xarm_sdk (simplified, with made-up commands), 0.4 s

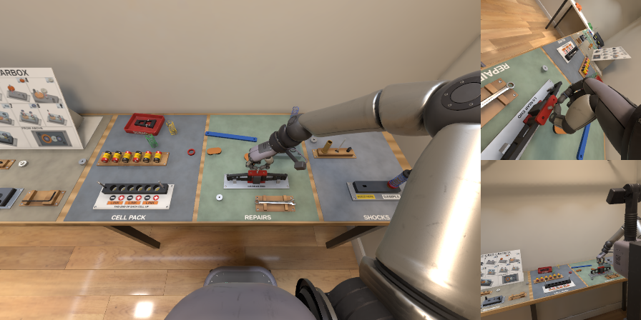R 444 -58 91, -2 0 -100, -1 100 0, 1, tips 15 28 90, 16 47 91, 5 37 56, -8 35 49. Base. Head 0 56. Camera 122 -1 619, 56 0 -83, 0 -100 0
arm.set_servo_cartesian([443.8, -58.2, 91.4, -179.9, -1.0, -179.7])
arm.set_gripper_position(11)
arm.move_thumb(14.7, 28.3, 89.9)
arm.move_index(15.7, 46.9, 91.2)
arm.move_middle(5.2, 36.8, 55.7)
arm.move_ring(-8.4, 34.9, 49.5)
base.move(0.0, 0.0, 0.0)
head.move(0.1, 55.9)

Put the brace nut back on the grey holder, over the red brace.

arm.set_servo_cartesian([444.9, -56.2, 85.0, -179.9, -1.0, -179.7])
arm.set_gripper_position(3)
arm.move_thumb(15.2, 30.7, 88.7)
arm.move_index(16.3, 44.3, 89.7)
arm.move_ring(-8.4, 34.4, 49.9)
base.move(0.0, 0.1, 0.0)
head.move(0.0, 55.8)
